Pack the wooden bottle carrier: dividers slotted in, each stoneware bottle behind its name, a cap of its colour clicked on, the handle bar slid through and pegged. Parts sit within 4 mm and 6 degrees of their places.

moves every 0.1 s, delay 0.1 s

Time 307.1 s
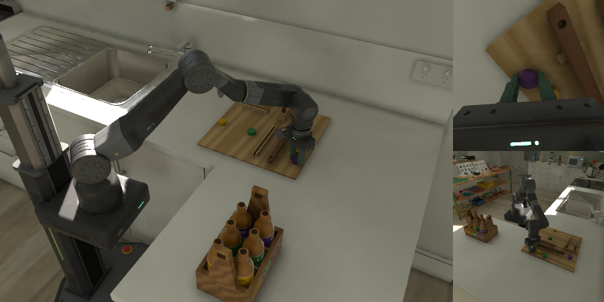C541 R563755525500600500447500585032e479658516

R499499499500500500490
R498499499500500500490
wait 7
R499499500
hold
hold
R499499500
hold
R498498499
R497492496
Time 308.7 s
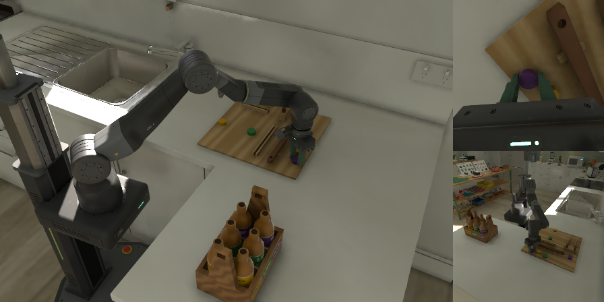C541 R563755526500600500447500585032e479658516

R494485492
R488477482
R483470472
R480467465
R478468463
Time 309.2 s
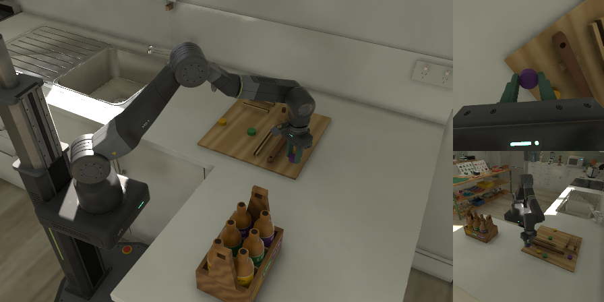C541 R558744516500600500447500585032e474649511

R478469464500499500500
R478469464
R478469463
R477469463
R477469463
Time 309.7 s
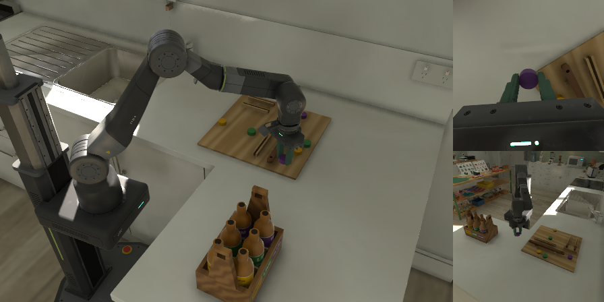C541 R546727496500600501446500584032e461635500

R477469463
R478469463
R478469463
R477470464
R476470464
